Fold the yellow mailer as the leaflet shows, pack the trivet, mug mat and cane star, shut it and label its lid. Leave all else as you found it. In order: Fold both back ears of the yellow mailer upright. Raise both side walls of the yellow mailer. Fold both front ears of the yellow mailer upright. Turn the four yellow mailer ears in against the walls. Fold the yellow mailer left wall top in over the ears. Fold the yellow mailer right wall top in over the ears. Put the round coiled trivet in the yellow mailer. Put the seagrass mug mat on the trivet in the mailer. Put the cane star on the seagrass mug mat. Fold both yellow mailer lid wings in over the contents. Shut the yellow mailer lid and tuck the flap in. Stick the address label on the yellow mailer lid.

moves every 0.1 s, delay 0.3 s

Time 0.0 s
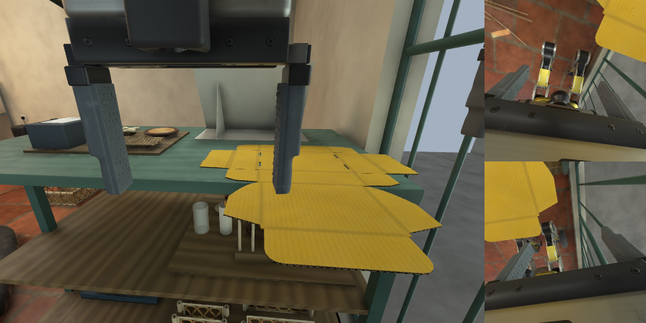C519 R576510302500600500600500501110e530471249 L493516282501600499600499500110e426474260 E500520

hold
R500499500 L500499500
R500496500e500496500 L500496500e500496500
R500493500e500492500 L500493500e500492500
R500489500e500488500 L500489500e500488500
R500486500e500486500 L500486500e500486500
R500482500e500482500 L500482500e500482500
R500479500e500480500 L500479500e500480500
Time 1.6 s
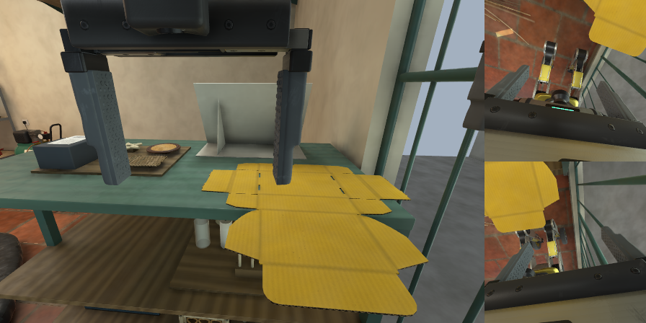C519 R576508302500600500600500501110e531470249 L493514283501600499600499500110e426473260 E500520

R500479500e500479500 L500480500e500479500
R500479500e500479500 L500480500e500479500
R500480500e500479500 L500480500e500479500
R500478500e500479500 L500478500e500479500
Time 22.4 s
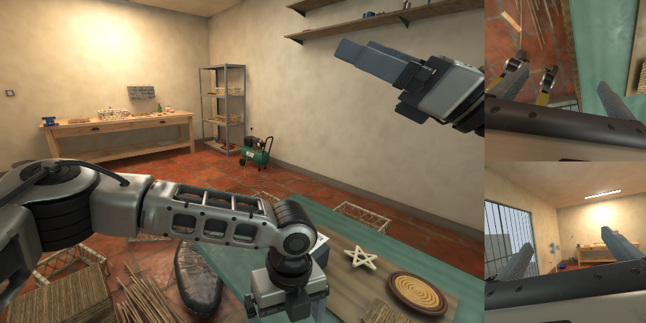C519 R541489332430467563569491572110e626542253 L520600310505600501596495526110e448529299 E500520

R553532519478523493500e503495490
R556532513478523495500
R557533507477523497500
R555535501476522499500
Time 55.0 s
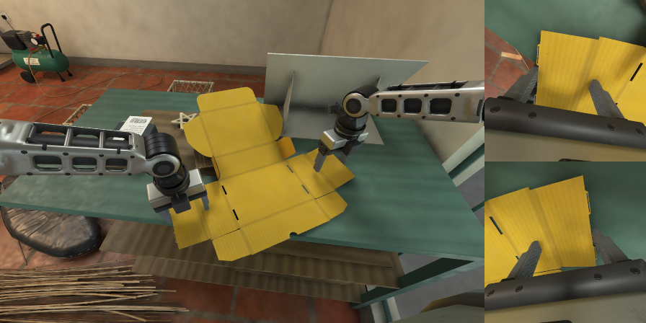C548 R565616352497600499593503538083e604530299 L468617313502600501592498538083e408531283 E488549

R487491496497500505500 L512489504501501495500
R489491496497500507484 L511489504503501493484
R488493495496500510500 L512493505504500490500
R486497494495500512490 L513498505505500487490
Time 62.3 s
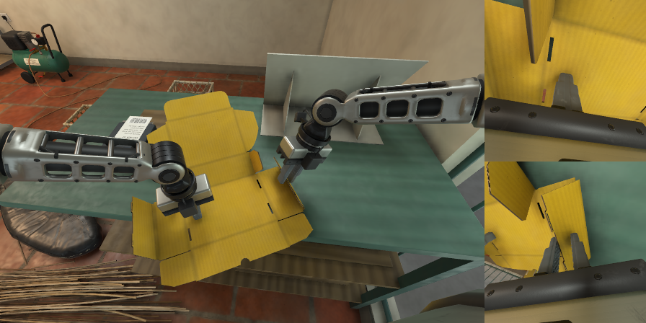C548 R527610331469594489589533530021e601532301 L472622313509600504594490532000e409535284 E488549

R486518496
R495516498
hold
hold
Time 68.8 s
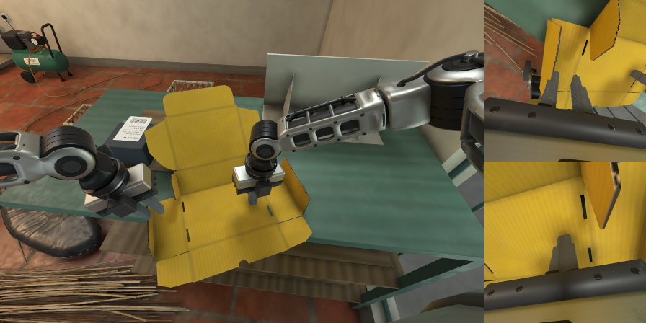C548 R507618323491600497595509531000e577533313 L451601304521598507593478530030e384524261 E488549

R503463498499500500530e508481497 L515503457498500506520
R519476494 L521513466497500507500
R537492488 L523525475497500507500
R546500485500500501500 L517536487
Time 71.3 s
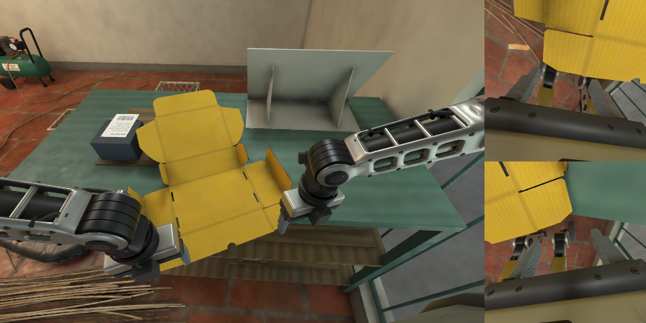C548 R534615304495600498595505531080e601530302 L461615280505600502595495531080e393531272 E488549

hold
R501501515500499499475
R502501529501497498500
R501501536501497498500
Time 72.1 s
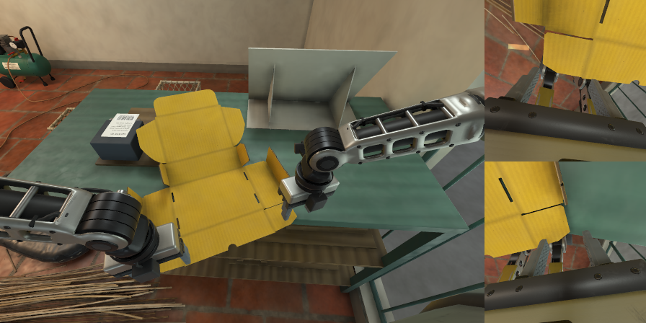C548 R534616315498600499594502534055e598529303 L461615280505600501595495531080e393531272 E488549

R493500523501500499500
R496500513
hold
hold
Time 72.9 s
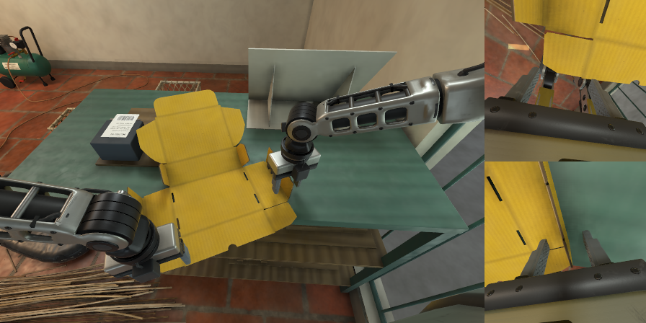C548 R530616331500600499594500535055e591529308 L461616280505600501595495531080e393531272 E488549

hold
hold
R501500500 L499500502
R506500500 L495500514500497500500
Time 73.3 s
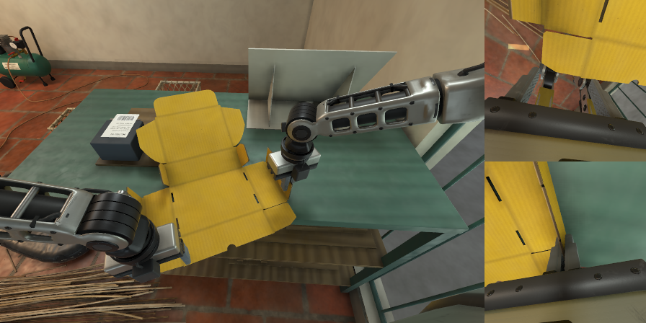C548 R530616331500600499594501535002e591529308 L461616280505600501595495531080e393531272 E488549

R512500500 L492500525500495500500
R517500503500499500500 L502500521500496500500
R520500506 L516500511500498500500
R523500508501498500500 L525500505500498500500
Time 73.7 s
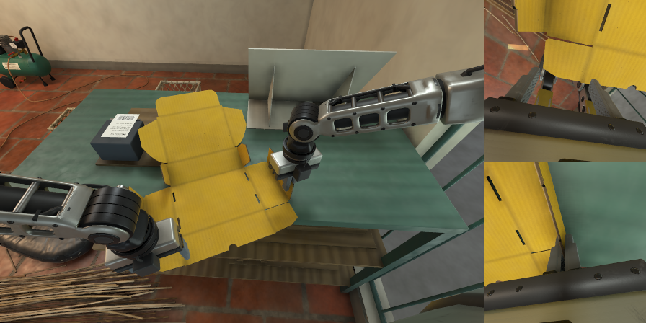C548 R533616331500600499594501535002e593529307 L460616285505600501594495535080e393531271 E488549

R525500510 L527500506
R526500511500499499500 L528500507500498500500e524502519
R526500512500499499500 L529500507
R526500512500498500500e509496493 L528499507500499500500
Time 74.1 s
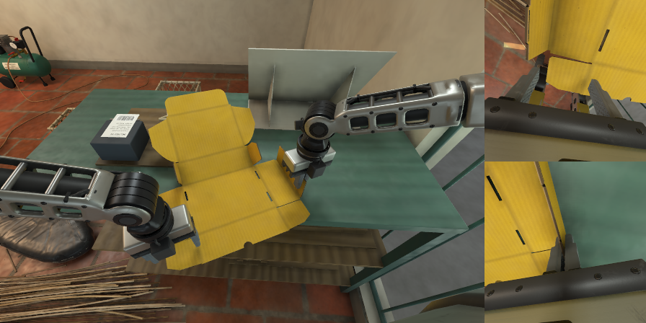C548 R542616334500600500593500538002e599529303 L468616289505600501593495538080e400533278 E488549

R525500511 L527499507501499500500
R523500511501499500500 L525500508501498500500
R520501510 L523501507
R516500509500499500500 L518500506500499500500
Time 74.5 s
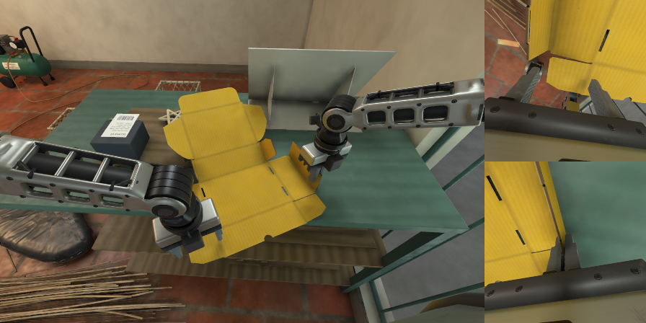C548 R553616339500600499592500540002e603528300 L480616292505600502592495540080e411534285 E488549

R512500507 L513500505
R507500504 L507500503
R503500502501500500540
R500500500501500500540
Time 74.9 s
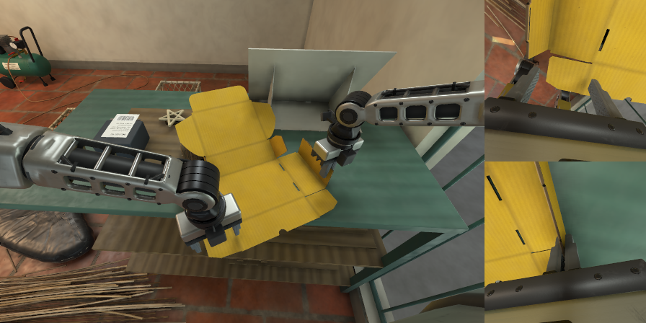C548 R560616342500600499591501541002e605528298 L488616295505600502591495541080e418536288 E488549

R499500500501500500535 L500500500
R500500500
hold
hold
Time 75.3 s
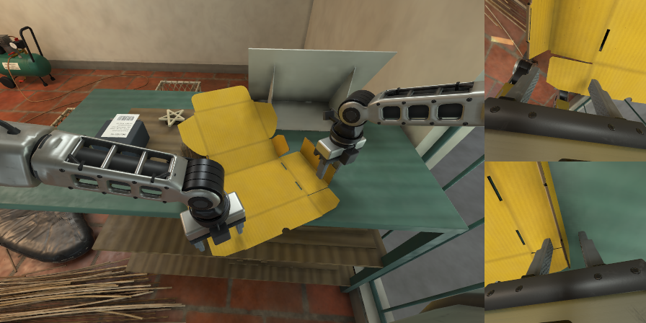C548 R561616343500600500591500541055e606528297 L489616295505600502591495541080e419536288 E488549

R501500498
R504500488499500500500
R508500476499500501525
R508499470
R504499470499500502500
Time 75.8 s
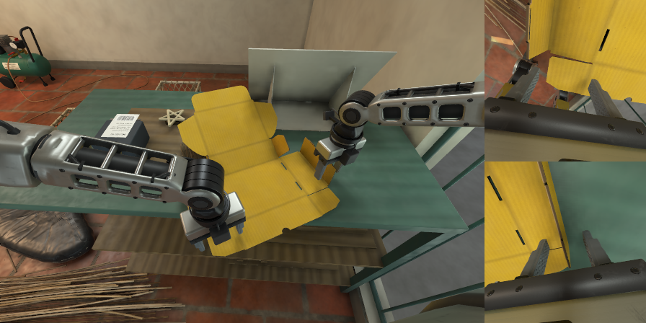C548 R561616342500600500591500541055e607528296 L489616295505600502591495541080e419536288 E488549

R491499475499500502500
R480500482498500503500 L500500500
R484500490
R494500496
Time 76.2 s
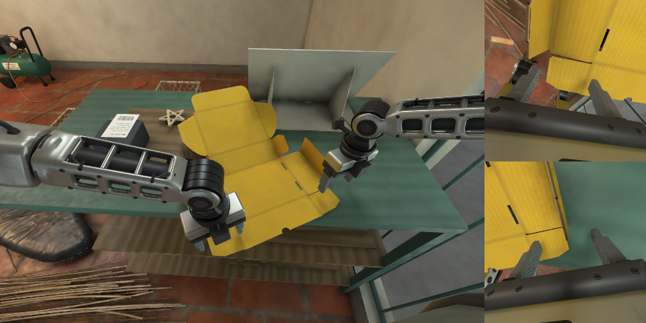C548 R564616330498600499591503541080e614528289 L489616295505600502591495541080e419536288 E488549

hold
hold
R500510499e498500503 L499510501
R500519498500501500500e495502506 L498519501500501500500
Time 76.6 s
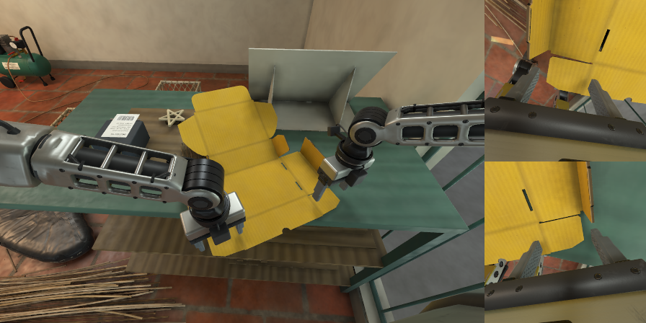C548 R558616326496600497591505541080e613528290 L489616295505600502591495541080e419536288 E488549

R500519499 L498520501
R499514499 L500514501
R496508497 L504508501
R493504497501500499500 L507503502
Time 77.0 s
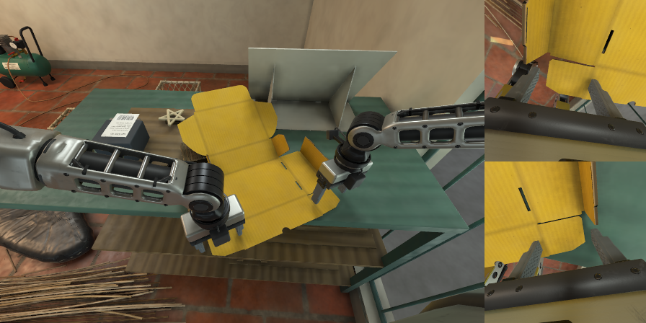C548 R558621326496600497591505540080e611529292 L488621296505600502591495540080e419539288 E488549

R491504496 L508501504499500501500
R490503495 L508501504
R492500496500500499500 L505499503499500502500
R494496497501500496500 L503495501498500504500e511493505
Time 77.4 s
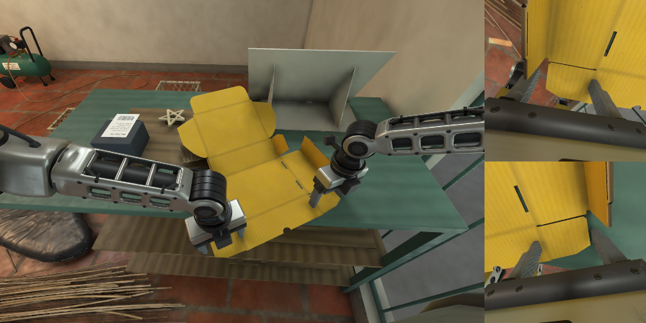C548 R557623325497600499592503540080e610530293 L490623296505600502591495540080e422541288 E488549

R494492497502500494500 L504491502497500507500
R494488498503500493500 L506487503497500508500
R491485497503499494500 L509484504498500506500
R489484495502499496500 L511483504498500504500
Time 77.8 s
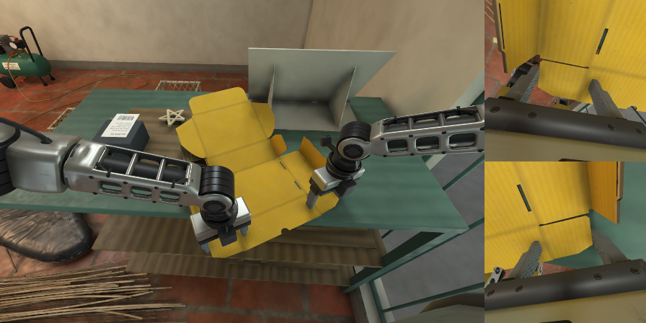C548 R556622324502600500592498540081e608529295 L491622297499600499591502540082e427539290 E488549

R487484495501500498500 L513483505
R489487495500500501500 L511486505
R503495502497500507500 L496495499503501493500
R519504508495500512500 L481504492505501489500
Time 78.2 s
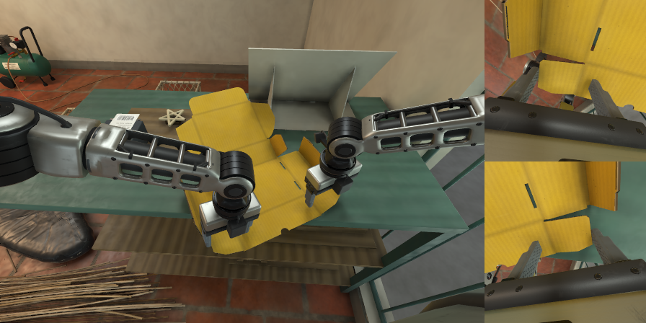C548 R554616324512599505591487540082e606527297 L493616298488599494591513540082e433535292 E488549

R520516509495500512500 L480516491505500488500
R509524504496500510500 L491524495504500490500e476513490
R496521498e497505503 L504521501502500494500e497511497
R488509494 L513509506
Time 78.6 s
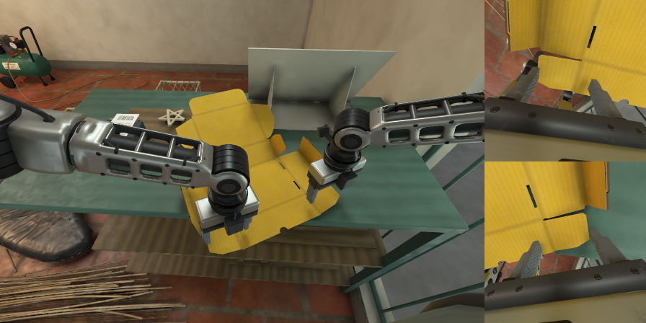C548 R557615325502600500592498540080e612528291 L490615296498600499592502540080e422536289 E488549

R487494495 L513494505
R491485496500500500500 L509485504
R488481495 L511480505
R486482494 L513482506
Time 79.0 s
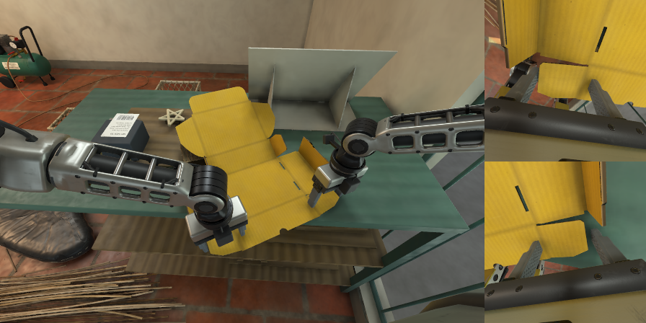C548 R555621324496600498592504540081e610529293 L492621297505600501592495540081e423539289 E488549

R484484494 L515484507
R483486493 L516486507
R483487493 L516486507
R483488493500500501490 L516487507501500500490
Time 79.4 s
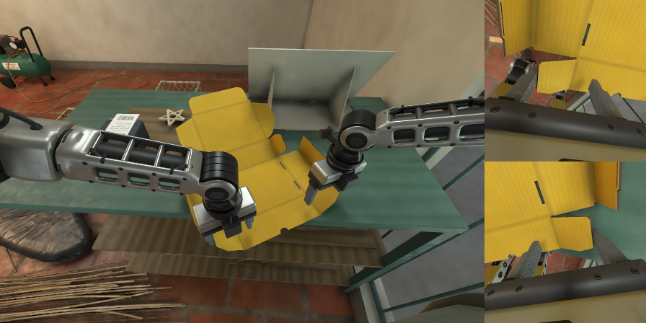C548 R551613323497600498592504540081e610527293 L496614299505600501592495540081e426535291 E488549

R485491493499500502500 L515490507501500498500
R488494494498500503500 L513494505501500497500
R492497497 L508497503501500498500
R497499499
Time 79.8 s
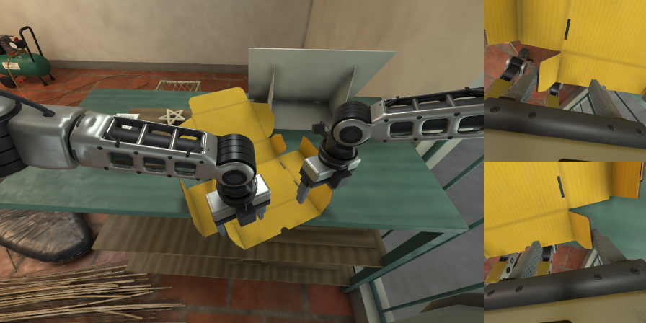C548 R544608319495600498592505540070e608526295 L502608302505600502592495540070e431534292 E488549

hold
hold
hold
hold
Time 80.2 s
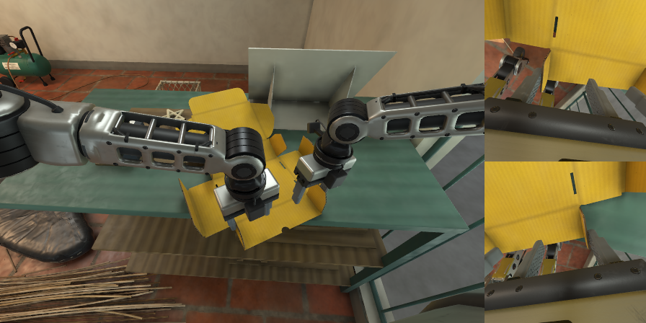C548 R541607318493600496591508540070e608526296 L505607303507600503591492540071e432534292 E488549

R499499500498500505480 L501500501502500495480
R498499499496500510460 L502500501504500490460e483501496
R498501499495500512500 L502501501505500488500
R498503499495500513478 L502503501506500487484
R497506499495500513500 L503505501506500487500
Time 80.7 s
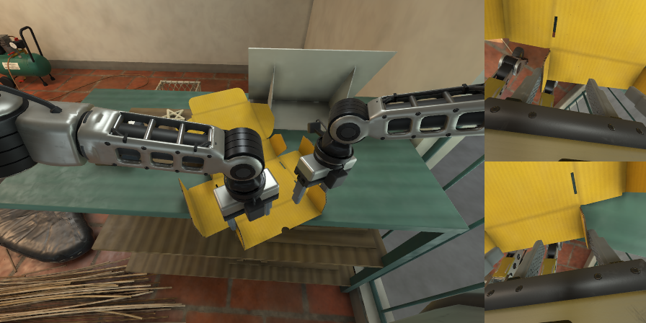C548 R541607318489599494591513540053e610526293 L505607303512599505591487540044e428534291 E488549

R495507499495500512500 L505507501505500488500
R492509497496500510500 L508509503504500490500
R490511495497500507500e498502503 L510512504502500493500
R490513495e494503507 L510513505501500497500
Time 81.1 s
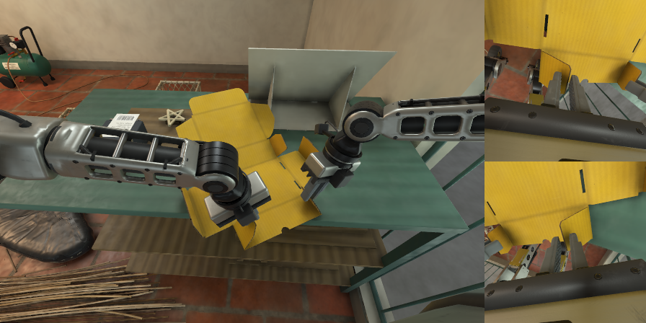C548 R540609318471595487587532538016e613529290 L507608304530594513586467538015e420539288 E488549

R491514496 L509514504
R493516497 L507515503
R495516498 L505516502
R497514498 L504515501
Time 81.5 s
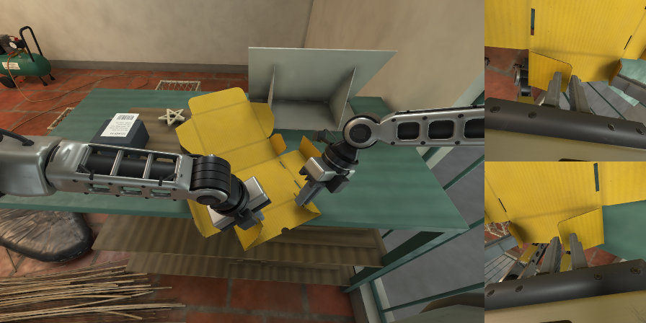C548 R536613316463591483584541537015e611531292 L511613305538591516583459537015e421544287 E488549

R498512498 L503512501e505504500
R499507499 L501507501
R500504499 L500503500
R501492500500500498500 L499491500499500502500
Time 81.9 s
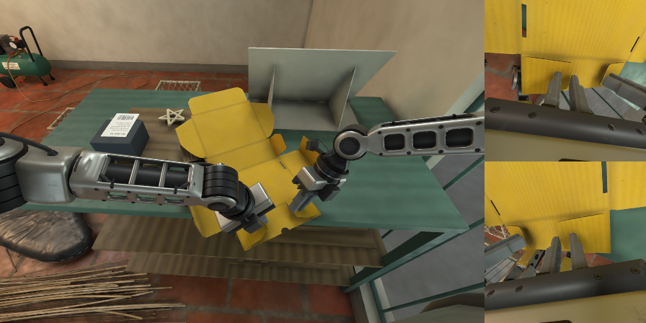C548 R534619315463591483584541537015e609533294 L513619306538591516584459537015e424547287 E488549

R504479501501500496500 L496478499498500504500
R511467505503500492500 L489466495497500508500
R519464508505500489515 L481464492495500511515
R526464512506500487500 L473465490494500514500e497463505
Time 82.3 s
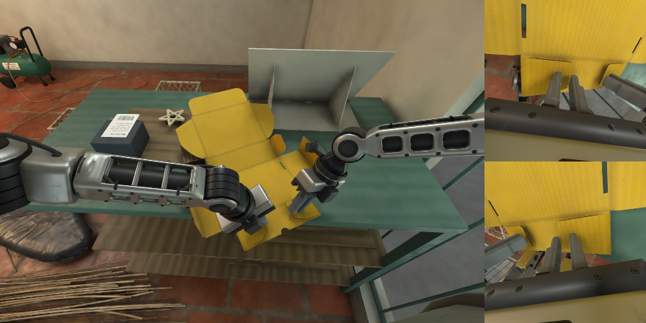C548 R534617315465592484585539537016e610531293 L512617306536592515584461537015e424544288 E488549

R529468512506500486519e506483492 L467467493494500516527e496463503
R525478506509501488500 L467474509496499514500
R518490499512501491500 L470483529500499511500
R511500492514501494500 L474491543503500508500
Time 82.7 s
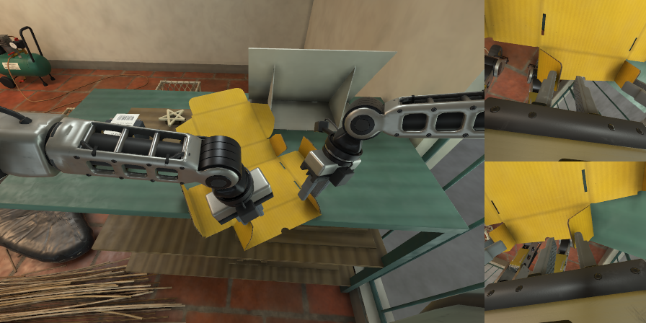C548 R543602319480598491590521539045e613524289 L503602303520598509590478539044e422529290 E488549

R507503490515500496500 L477494548504500507500
R503503492510500498500 L477496549504499507500
L478496550504499507500e509495503
L479496550505500507500e510496503
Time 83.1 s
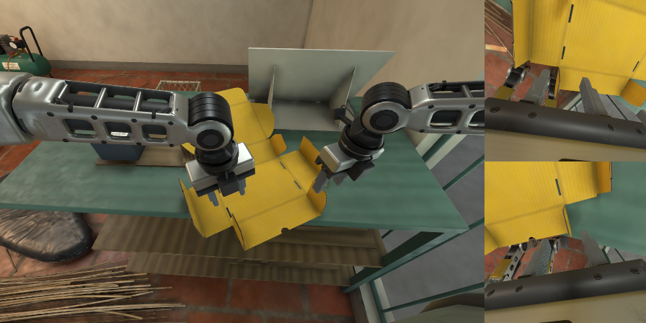C548 R550599318492599510592503540050e618524283 L491596316505599509591492540050e421525290 E488549

L480496547505500506500e511496503
L488498529
L495499511
hold
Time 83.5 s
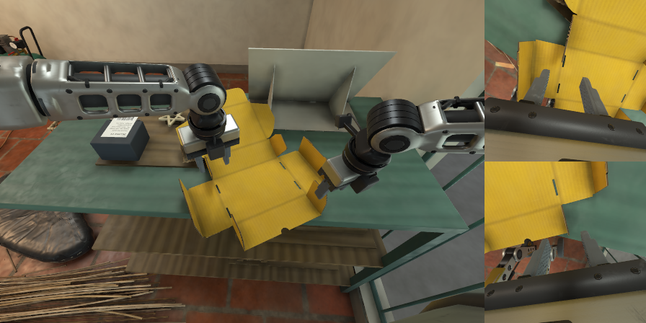C548 R551599317493599516592500540050e618524282 L482594337495599515592498540050e426523291 E488549

hold
hold
hold
R498519504500499500500 L498522502500499500500
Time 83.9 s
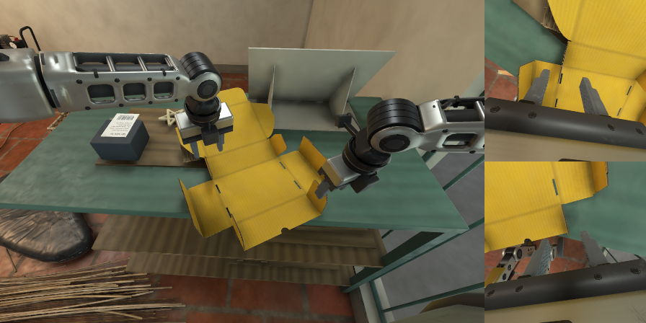C548 R551599317493599516592500540050e618524282 L480593342494598517592499540050e426523291 E488549

R497536507 L496541505499499500500
R496537507500499500500 L495544506498499500500
R497526505500499500500 L496532505
R499514502 L498517501
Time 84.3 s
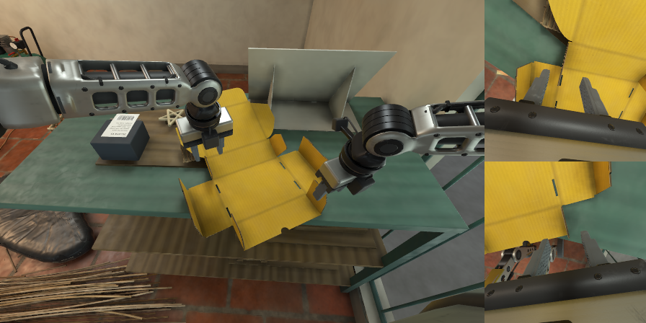C548 R550607318493599515591500541050e616526285 L479602343493599516591500541050e427528292 E488549

R500505500
L500500500
R500499500500500500460 L500500500500500500460
R500499500500500500460 L500500500500500500460
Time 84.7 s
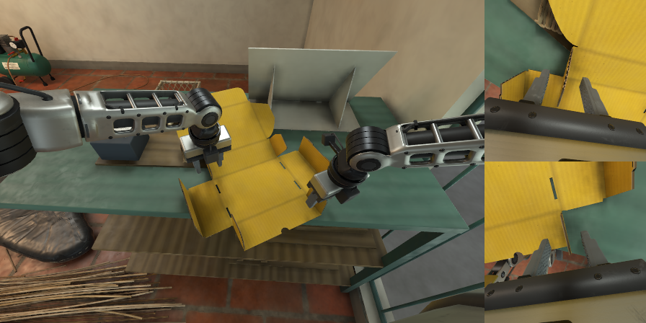C548 R549614319493599515591500542050e614528288 L478611344493599515591500541050e429534292 E488549

R500500500500500500465 L500500500500500500471
hold
R500500500500500500500
hold
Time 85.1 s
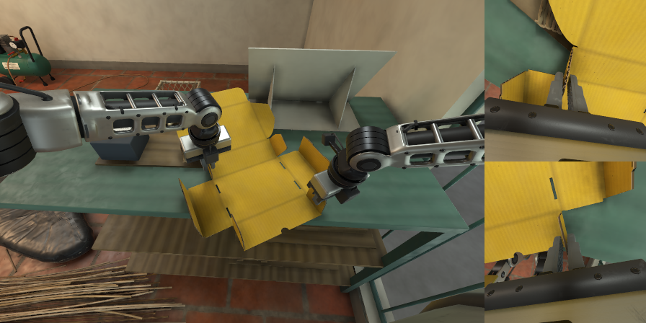C548 R549614319493599515591500542002e614528288 L478611344493599515591500541003e429534292 E488549

R500500501499500500500 L500500500
R500498503493500497500e492494511 L500500500502500501500
R499496505487500494500 L501499499503500501500
R498496506484500492500 L500499499503500501500
R497496506483501492500 L500500499503500501500
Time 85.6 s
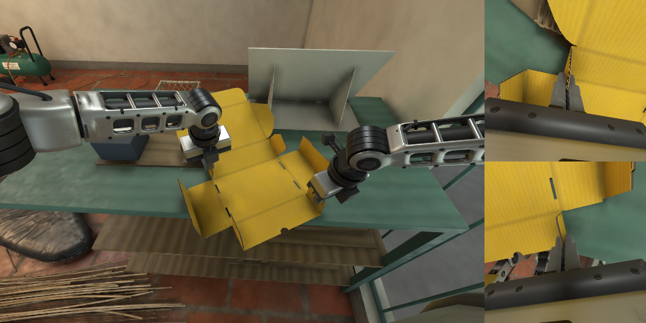C548 R549613320494599511591501542002e613527290 L478611344493598516591500542002e429534292 E488549

R497497507483501492500 L500500499503500502500e501494501
R497497507483501492500 L501500498503500502500
R497498507483501491500 L501500498503500502500
R497499507483500491500 L501500498502500501500
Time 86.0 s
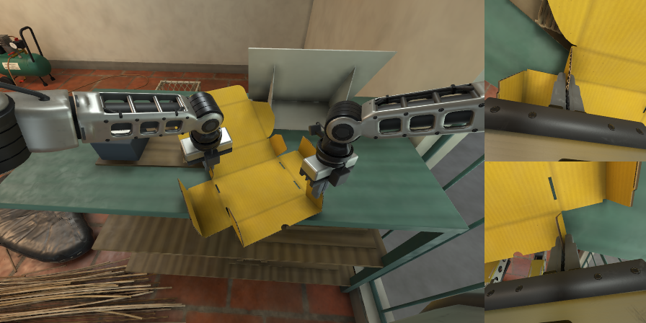C548 R548611323505599487591501542002e603525300 L478611343491597521591499542002e428532292 E488549

R497500507484500492500 L501500499502500501500
R497501507484501492500e464507519 L501500498503500501500
R497502508484501492500 L501500498503500501500
R497503508484500491500 L501500498503500501500
